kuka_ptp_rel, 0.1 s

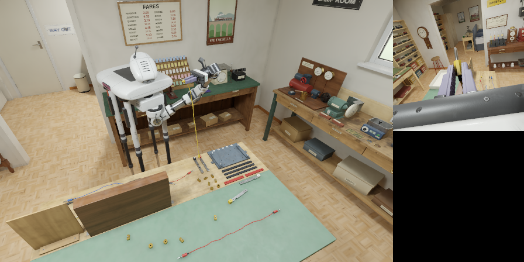R joints -65 113 45 70 1 82 40, 613 10 769, -7 -100 -6, -100 7 0, 13. Torso joints 685. Base. Camera 1442 -705 1230, -58 56 -60, 69 72 0

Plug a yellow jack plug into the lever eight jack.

GRIP(0.0)
